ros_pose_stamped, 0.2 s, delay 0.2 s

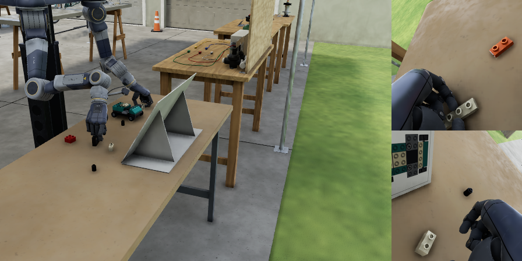R 532 -376 49, 0 0 -100, 45 -89 0, 25, tips 17 19 106, 16 75 107, 7 43 74, -10 40 66, -21 39 59. L 417 124 -5, 1 0 -100, -82 -58 -1, 3, tips 18 -33 106, 19 -60 107, 6 -43 65, -10 -41 57, -21 -40 52. Base. Camera 1379 -1465 684, -35 85 -40, 92 40 4
right_pose: {position: {x: 0.5318, y: -0.3758, z: 0.0492}, orientation: {x: 0.973, y: 0.232, z: 0.000, w: 0.001}}
right_gripper: {position: 0.0251}
right_thumb: {thumb_x: 0.0165, thumb_y: 0.0188, thumb_z: 0.1061}
right_index: {index_x: 0.0164, index_y: 0.0746, index_z: 0.1072}
right_middle: {middle_x: 0.0065, middle_y: 0.0432, middle_z: 0.0742}
right_ring: {ring_x: -0.0101, ring_y: 0.0400, ring_z: 0.0662}
right_little: {little_x: -0.0214, little_y: 0.0389, little_z: 0.0595}
left_pose: {position: {x: 0.4174, y: 0.1240, z: -0.0052}, orientation: {x: -0.888, y: 0.459, z: -0.004, w: 0.003}}
left_gripper: {position: 0.0033}
left_thumb: {thumb_x: 0.0176, thumb_y: -0.0335, thumb_z: 0.1056}
left_index: {index_x: 0.0187, index_y: -0.0601, index_z: 0.1068}
left_middle: {middle_x: 0.0063, middle_y: -0.0435, middle_z: 0.0650}
left_ring: {ring_x: -0.0096, ring_y: -0.0405, ring_z: 0.0573}
left_little: {little_x: -0.0212, little_y: -0.0397, little_z: 0.0524}
base: {forward: 0.0000, left: 0.0000, turn_left: 0.000}

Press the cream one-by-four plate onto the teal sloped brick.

right_pose: {position: {x: 0.5320, y: -0.3757, z: 0.0491}, orientation: {x: 0.973, y: 0.232, z: 0.000, w: 0.001}}
right_gripper: {position: 0.0252}
right_thumb: {thumb_x: 0.0167, thumb_y: 0.0182, thumb_z: 0.1065}
right_index: {index_x: 0.0162, index_y: 0.0748, index_z: 0.1071}
right_middle: {middle_x: 0.0065, middle_y: 0.0432, middle_z: 0.0743}
right_ring: {ring_x: -0.0101, ring_y: 0.0400, ring_z: 0.0664}
right_little: {little_x: -0.0209, little_y: 0.0390, little_z: 0.0589}
left_pose: {position: {x: 0.4169, y: 0.1222, z: 0.0043}, orientation: {x: -0.886, y: 0.463, z: -0.002, w: -0.001}}
left_gripper: {position: 0.0000}
left_thumb: {thumb_x: 0.0191, thumb_y: -0.0434, thumb_z: 0.1013}
left_index: {index_x: 0.0202, index_y: -0.0501, index_z: 0.1022}
left_middle: {middle_x: 0.0063, middle_y: -0.0452, middle_z: 0.0623}
left_ring: {ring_x: -0.0102, ring_y: -0.0430, ring_z: 0.0558}
left_little: {little_x: -0.0212, little_y: -0.0406, little_z: 0.0515}
